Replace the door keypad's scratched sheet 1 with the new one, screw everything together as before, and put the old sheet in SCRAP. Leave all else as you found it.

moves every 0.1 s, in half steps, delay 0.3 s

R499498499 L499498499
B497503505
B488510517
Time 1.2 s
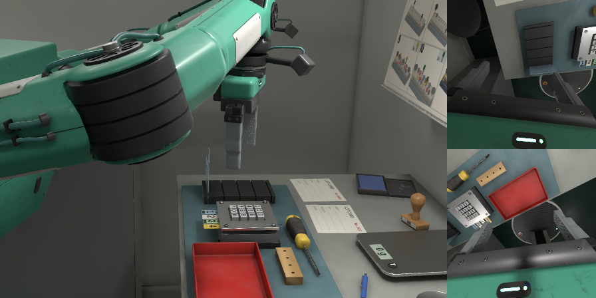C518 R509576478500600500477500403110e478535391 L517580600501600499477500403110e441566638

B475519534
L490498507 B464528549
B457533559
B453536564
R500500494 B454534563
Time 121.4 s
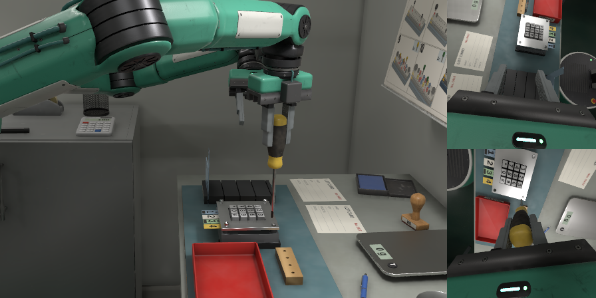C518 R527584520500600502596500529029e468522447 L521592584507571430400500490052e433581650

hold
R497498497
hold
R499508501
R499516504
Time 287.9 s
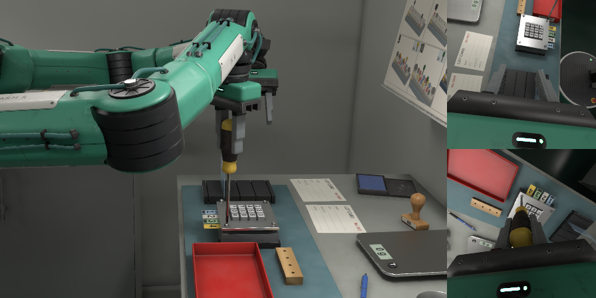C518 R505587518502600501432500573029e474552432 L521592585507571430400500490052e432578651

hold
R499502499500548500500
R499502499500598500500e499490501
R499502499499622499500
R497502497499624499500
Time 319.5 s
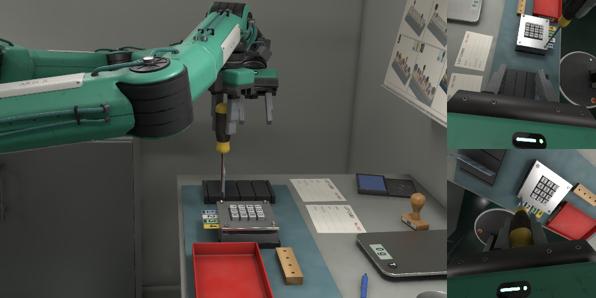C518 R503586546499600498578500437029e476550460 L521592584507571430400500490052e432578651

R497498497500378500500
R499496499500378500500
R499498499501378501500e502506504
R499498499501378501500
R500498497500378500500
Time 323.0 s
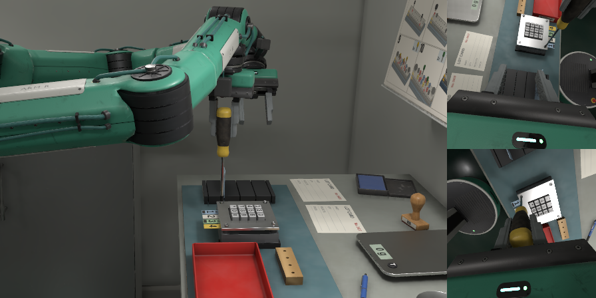C518 R503588546499600498594500465029e476552460 L521592584507571430400500490052e432578651

R497502497499624499500
R498502496500624500500
R497502497500622500500e500498497
R499502499500622500500
R499500499499616499500
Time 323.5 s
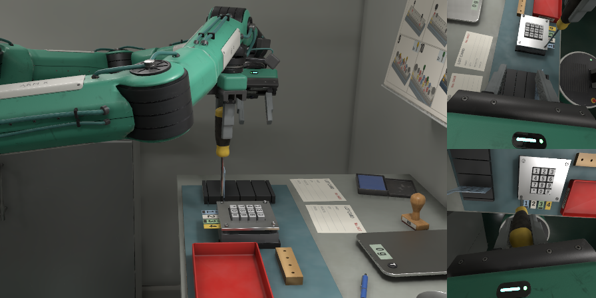C518 R503588546498600500511500401029e476551459 L521592584507571430400500490052e432578651

R499492499500576500500
R497484497500522500500
R497484497500456500500e499494507
R497490497500406500500e499498507
R497496497500382500500e500502511
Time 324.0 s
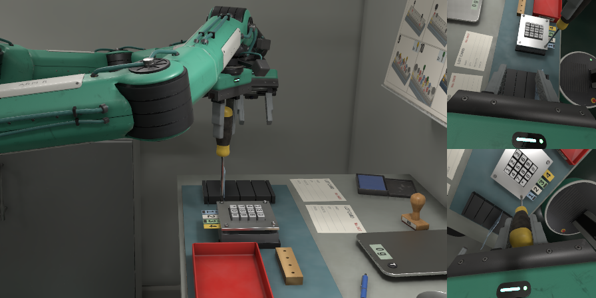C518 R503587546498600501440500420029e476550458 L521592585507571430400500490052e432578651

R497498497500378500500
R499498499500378503500
R500498497500380503500e500506511
R498498496500378500500
R497498497501378499500
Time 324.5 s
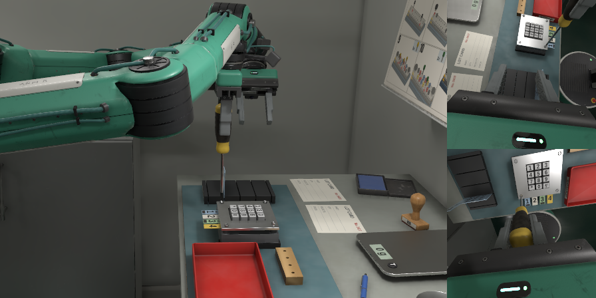C518 R503586546498600499533500406029e476550460 L521592585507571430400500490052e432578651

R497498497501378501500e500506503
R500498497500378503500
R500496497500378500500
R499498499500378500500e500504503
R497498497500378500500
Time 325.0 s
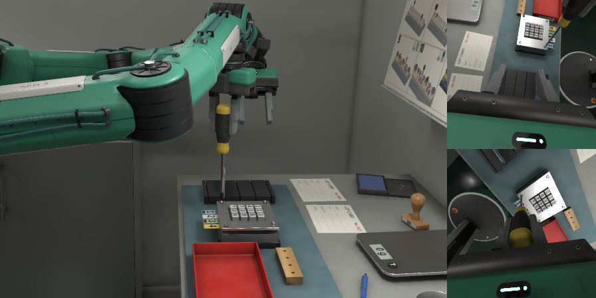C518 R503586546499600498599500487029e476551460 L521592584507571430400500490052e432578651

R499498499501380501500
R499498499501380501500e500502497
R500498497501378501500
R499496499500378500500
R497498497500378500500
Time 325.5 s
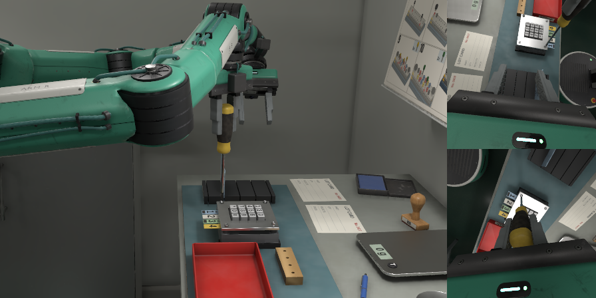C518 R503587546502600499557500582029e476552460 L521592584507571430400500490052e432578651

R497498497501378501500e501508499
R497498497501378501500
R499498499501378501500e500504500
R497500500501386501500
R499506499501428501500
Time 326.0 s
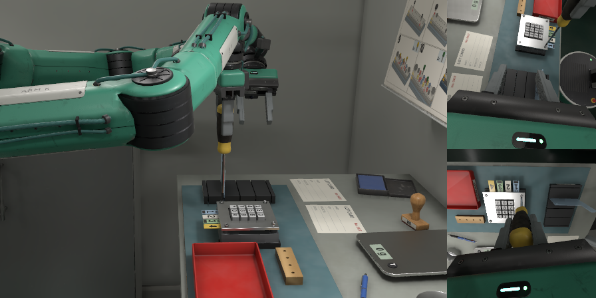C518 R503586546502600500462500593029e477553459 L521592585507571430400500490052e432578651

R497514497500472500500
R497510497
hold
R499502499500500500500
hold
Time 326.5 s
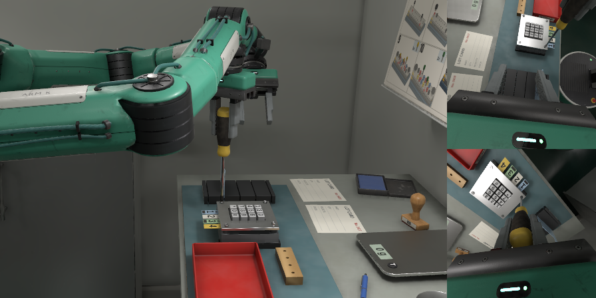C518 R503588546501600502413500550029e477555458 L521592584507571430400500490052e432578651

R499502499500508500500
R499502499500546500500
R499502499500588500500e500496506
R500502497500610500500
R498502496501614499500
R497502497500614497500e500500503
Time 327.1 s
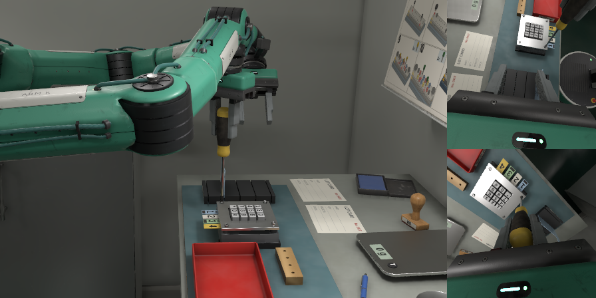C518 R503588546501600501426500567029e477555459 L521592584507571430400500490052e432578651

R499502499499614499500
R499502499499616499500
R500502497500616500500e499498501
R498502496501614499500
R498502496500614497500
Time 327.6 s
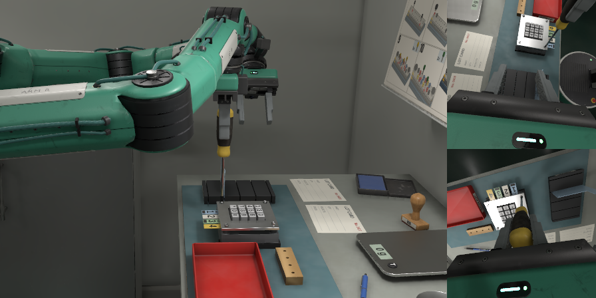C518 R503588546502600500517500598029e477554459 L521592584507571430400500490052e432578651

R499502499499616499500
R499502499499616499500e499498504
R499502499499616499500
R498502496499610499500
R498502496500572500500
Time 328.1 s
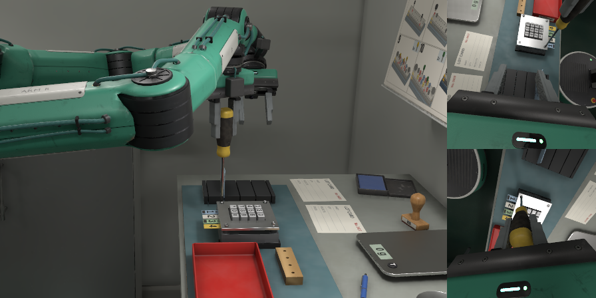C518 R503588546501600499593500537029e477553460 L521592585507571430400500490052e432578651

R498502496500532500500
hold
hold
R500502497500496500500
R500500497500490500500e500494506
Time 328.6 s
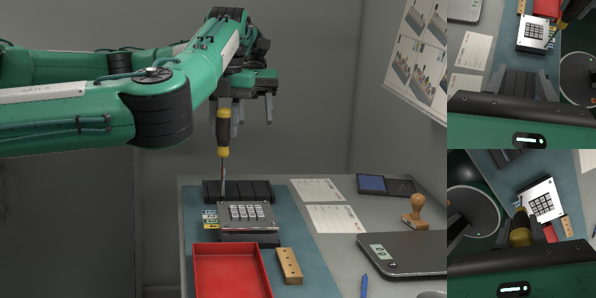C518 R503588546500600499597500478029e477553460 L521592584507571430400500490052e432578651

R499490499499492499500e497480506
R500480497499488499500e496470504
R505478491500452500500e496472499
R512486481500410500500e498486490
R525492468500388500500e501502482
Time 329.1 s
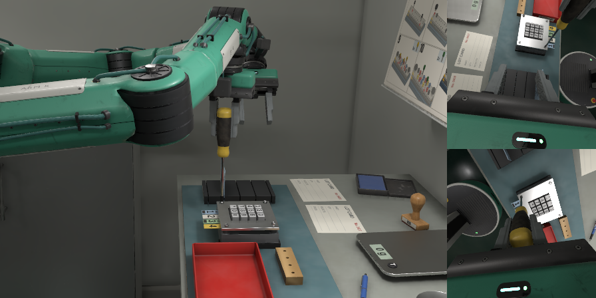C518 R503588546500600498598500482029e476552460 L521592584507571430400500490052e432578651

R539492457501382501500e504508479
R548490447500382503500e502508472
R555490439500382500500e501504467
R557494438501382499500e502508469
R557496438500382500500e499508469
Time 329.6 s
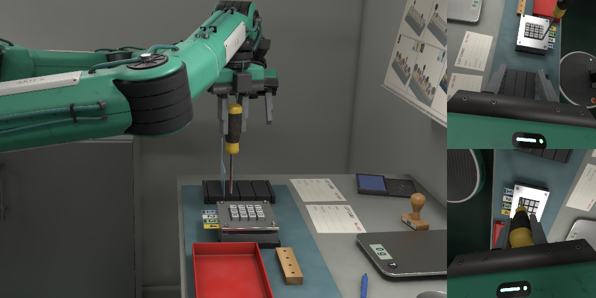C518 R510585539501600499577500563029e476549454 L521592584507571430400500490052e432578651

R551498444500382500500e499508475
R544500451500380500500e501508484
R530500463501380501500e501506490
R518500476501390501500
R507498490500430500500
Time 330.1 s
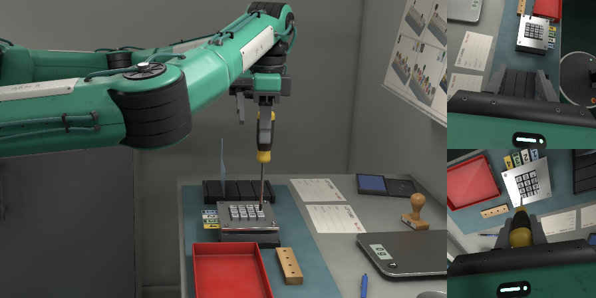C518 R524584524502600500482500598029e476550446 L521592584507571430400500490052e432578651

R501498496500472500500
hold
hold
R496508499
R497516500
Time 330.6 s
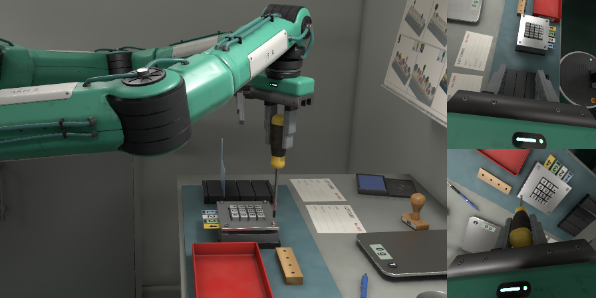C518 R528584520501600501427500568029e476551445 L521592585507571430400500490052e432578651

R499520499
R499514499500508500500
R497508497500548500500
R497508497500592500500e502504504
R499508499500616500500e499500501
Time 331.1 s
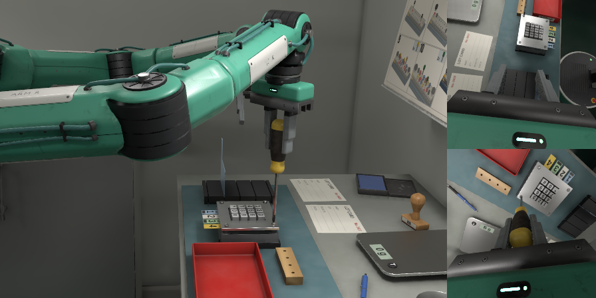C518 R528587520501600501427500569029e476553444 L521592584507571430400500490052e432578651

R499508499500622500500e500498506
R499508499499624499500
R499508499499624499500
R497508497500624500500
R498508496500622500500e502502507
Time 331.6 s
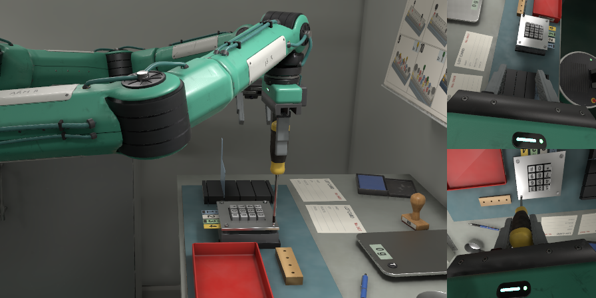C518 R528587520502600500505500600029e476552445 L521592584507571430400500490052e432578651

R497508497500622500500e500498506
R497508497499624499500e500502506
R497508497499624499500e502506507
R497508497500624500500e503506508
R497508497500624500500e503506508
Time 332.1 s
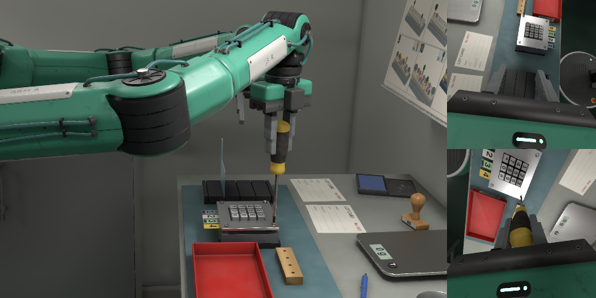C518 R528587520501600499592499540029e476551445 L521592584507571430400500490052e432578651

R499508499499624499500e500506506
R499508499500622500500e500504503
R497508497500622500500e503506506
R497508497500624500500e500504500
R497508497500624500500e501506501
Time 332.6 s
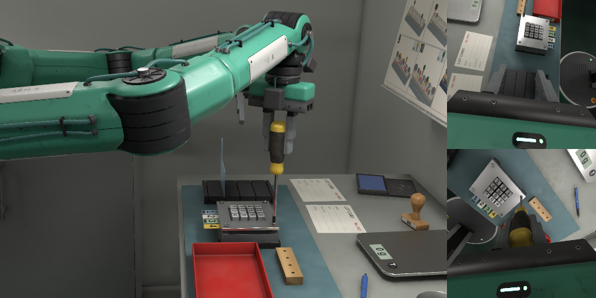C518 R528587520500600498577499436029e476551446 L521592584507571430400500490052e432578651

R499508499500624500500e500504500
R497508500500624500500e500504500
R497508500500624500500e500502500
R497508500500614500500
R499508499500574500500
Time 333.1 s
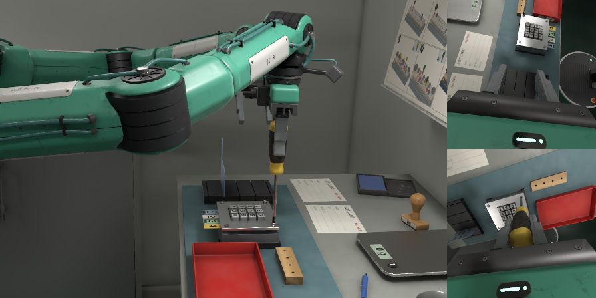C518 R528587520499600500477500403029e476550445 L521592584507571430400500490052e432578651

hold
hold
hold
R497498497
R497490497501494501500
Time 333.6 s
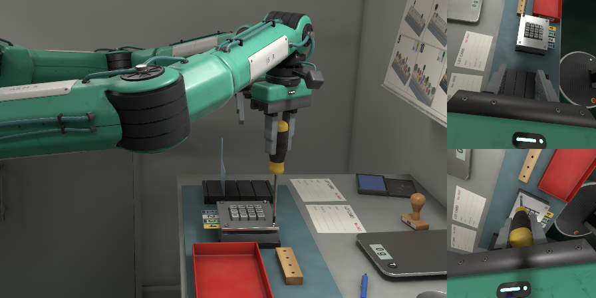C518 R528587520499600501423500436029e476550445 L521592584507571430400500490052e432578651

R497488497501452501500
R497490497501406501500
R496496499500384500500e502500513
R497498497500380500500
R497496497500378500500
R498498496501378501500e503504511
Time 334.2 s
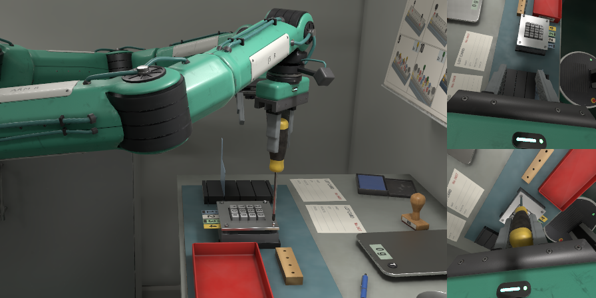C518 R528586520498600501458500409029e476550445 L521592584507571430400500490052e432578651

R499498499501378501500
R499496499500380500500e500498508
R497498497500378500500
R498496496500378500500
R500498497501378501500e502502507
